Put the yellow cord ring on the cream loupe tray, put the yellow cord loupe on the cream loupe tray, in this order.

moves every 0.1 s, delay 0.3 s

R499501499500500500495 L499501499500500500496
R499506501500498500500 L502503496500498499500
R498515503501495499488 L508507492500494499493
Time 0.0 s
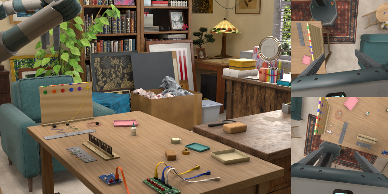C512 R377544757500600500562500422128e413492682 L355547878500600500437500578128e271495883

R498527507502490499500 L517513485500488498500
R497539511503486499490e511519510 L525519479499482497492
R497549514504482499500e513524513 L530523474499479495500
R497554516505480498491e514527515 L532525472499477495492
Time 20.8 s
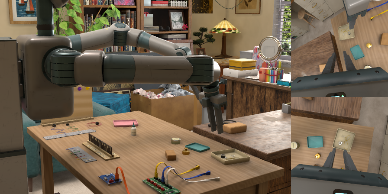C512 R576626663519598510549500413032e538546576 L573606704546587482415537463032e465525747

hold
hold
hold
hold
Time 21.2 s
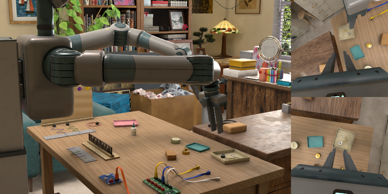C512 R576626663518598510549500413032e538546576 L573606704546587482415537463032e465525747

hold
hold
hold
hold
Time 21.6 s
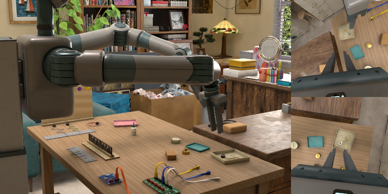C512 R576626663518598510549500413032e538546576 L573606704546587482415537463032e465525747

done
